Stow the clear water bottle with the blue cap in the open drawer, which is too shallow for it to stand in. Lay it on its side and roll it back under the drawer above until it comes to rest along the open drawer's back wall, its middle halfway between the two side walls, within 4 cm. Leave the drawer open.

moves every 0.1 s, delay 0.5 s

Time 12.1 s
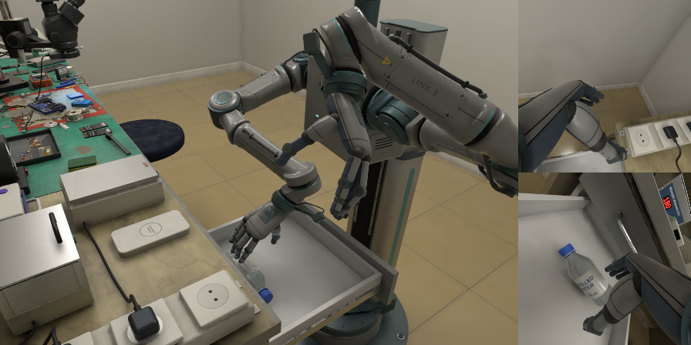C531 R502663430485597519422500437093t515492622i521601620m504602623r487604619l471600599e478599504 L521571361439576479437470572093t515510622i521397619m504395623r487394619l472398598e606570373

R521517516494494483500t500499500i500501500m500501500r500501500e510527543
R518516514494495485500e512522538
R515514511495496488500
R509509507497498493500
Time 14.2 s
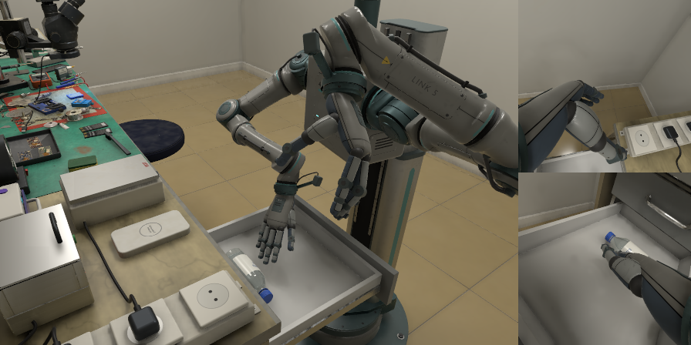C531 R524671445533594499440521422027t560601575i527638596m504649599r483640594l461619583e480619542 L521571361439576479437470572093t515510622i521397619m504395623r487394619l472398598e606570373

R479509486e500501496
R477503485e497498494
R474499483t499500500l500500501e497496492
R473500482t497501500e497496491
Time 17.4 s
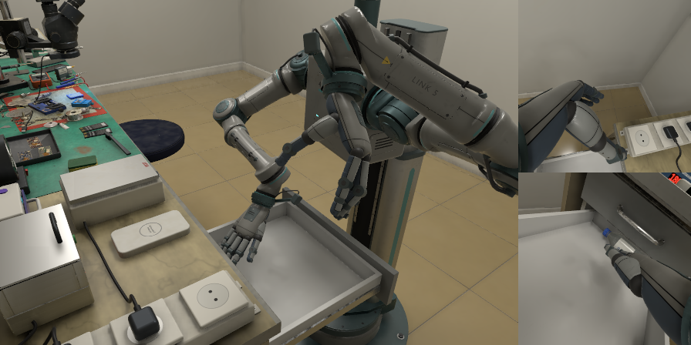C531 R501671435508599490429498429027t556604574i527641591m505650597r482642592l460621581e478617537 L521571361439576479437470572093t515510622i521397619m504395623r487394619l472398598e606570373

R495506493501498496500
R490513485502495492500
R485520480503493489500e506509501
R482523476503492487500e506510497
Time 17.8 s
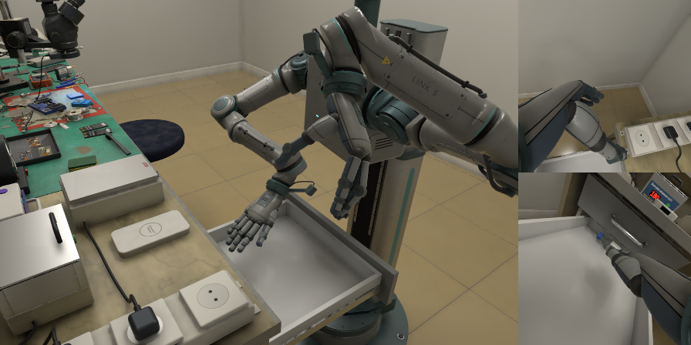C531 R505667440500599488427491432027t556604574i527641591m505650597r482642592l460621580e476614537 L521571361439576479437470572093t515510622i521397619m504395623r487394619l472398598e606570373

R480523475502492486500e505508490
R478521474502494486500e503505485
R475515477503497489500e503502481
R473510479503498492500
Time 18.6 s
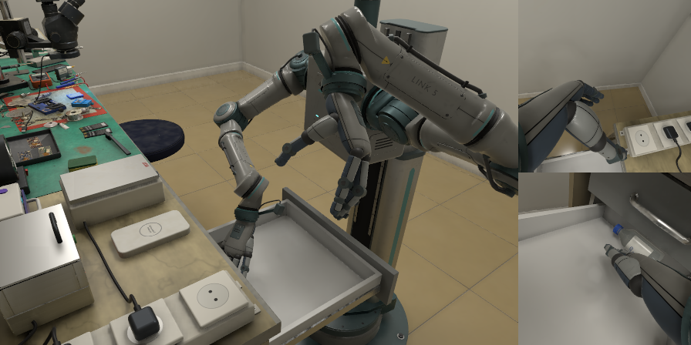C531 R494680425528596497439515422027t556604574i527641591m505650597r482642592l460621580e479618533 L521571361439576479437470572093t515510622i521397619m504395623r487394619l472398598e606570373

R493500495
R493500496
R494500496
R495500496
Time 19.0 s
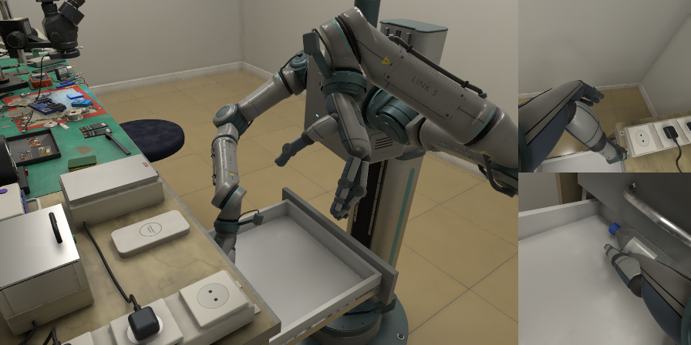C531 R485682419533594500441521422027t556604574i527641591m505650597r482642592l460621580e479617525 L521571361439576479437470572093t515510622i521397619m504395623r487394619l472398598e606570373

R497500498
hold
hold
hold
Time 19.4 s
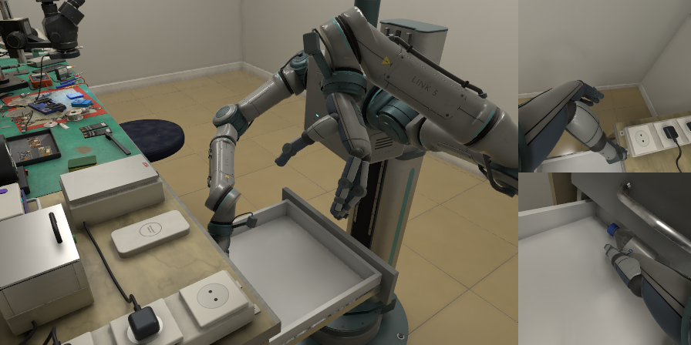C531 R482682417533594499441520422026t556604574i527641591m505650597r482642592l460621580e479616523 L521571361439576479437470572093t515510622i521397619m504395623r487394619l472398598e606570373

R504500502
R508500506
R516498514499502503500e500505516
R524495522499503507500e499505523
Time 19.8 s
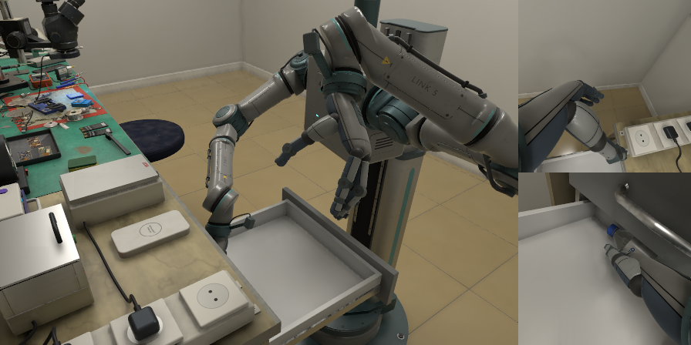C531 R481682416533594499441520422026t556604574i527641591m505649597r482642592l460621580e479616522 L521571361439576479437470572093t515510622i521397619m504395623r487394619l472398598e606570373

R530490529498504510500e497501526
R532485531497505512500e496498525
R532479531497506513500e496495519
R530475529497507513500e495492511
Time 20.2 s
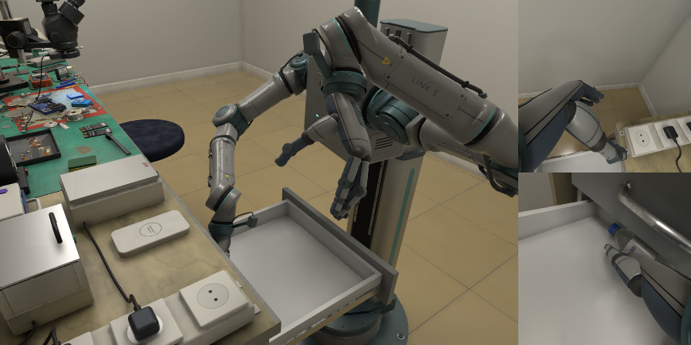C531 R483682418533595499440520422027t556604574i527641591m505650597r482642592l460621580e479616523 L521571361439576479437470572093t515510622i521397619m504395623r487394619l472398598e606570373

R525475525497506512500e495491504
R519479519497504510500e496492499
R510488511499502506500
hold
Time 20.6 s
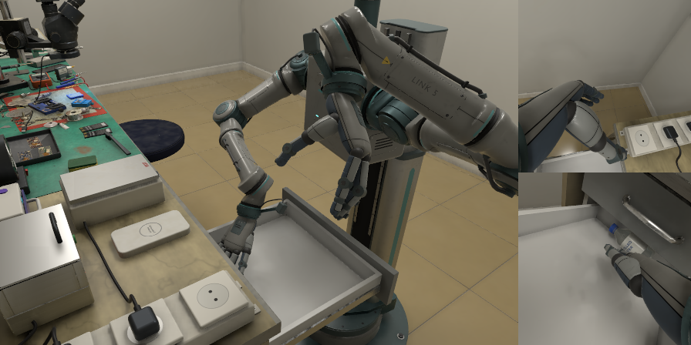C531 R495677430517598493433507426027t556604574i527641591m505650597r482642592l460621580e478617534 L521571361439576479437470572093t515510622i521397619m504395623r487394619l472398598e606570373

R500500500501500500500
hold
hold
hold
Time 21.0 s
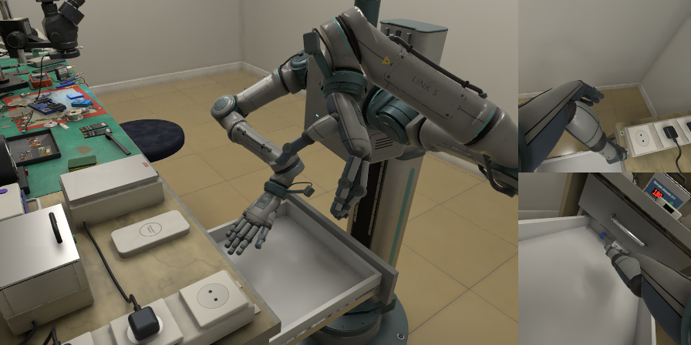C531 R505667439500599487427491432027t556604574i527641591m505650597r482642592l460621580e476614537 L521571361439576479437470572093t515510622i521397619m504395623r487394619l472398598e606570373

hold
hold
hold
hold
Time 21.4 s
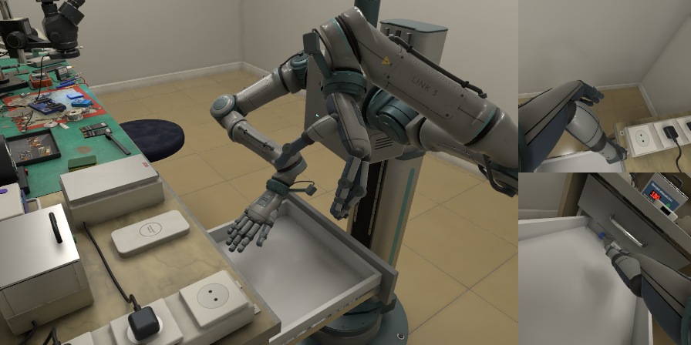C531 R505667440500599488427491432027t556604574i527641591m505650597r482642592l460621580e476613537 L521571361439576479437470572093t515510622i521397619m504395623r487394619l472398598e606570373

hold
hold
hold
hold
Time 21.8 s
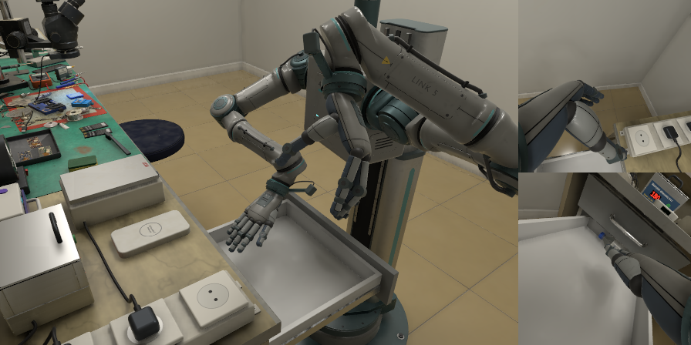C531 R505667440500599488427491432027t556604574i527641591m505650597r482642592l460621580e476613537 L521571361439576479437470572093t515510622i521397619m504395623r487394619l472398598e606570373

hold
hold
hold
hold
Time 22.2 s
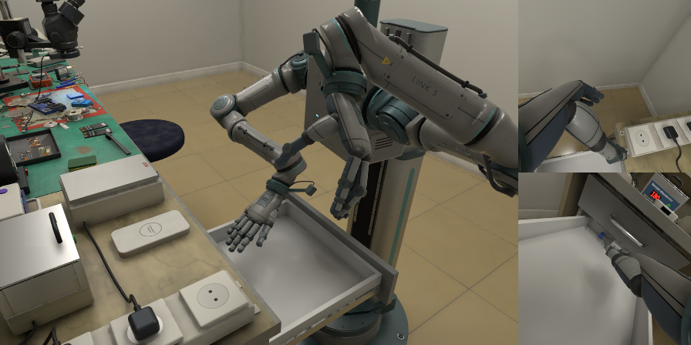C531 R505667440500599488427491432027t556604574i527641591m505650597r482642592l460621580e476613537 L521571361439576479437470572093t515510622i521397619m504395623r487394619l472398598e606570373

done
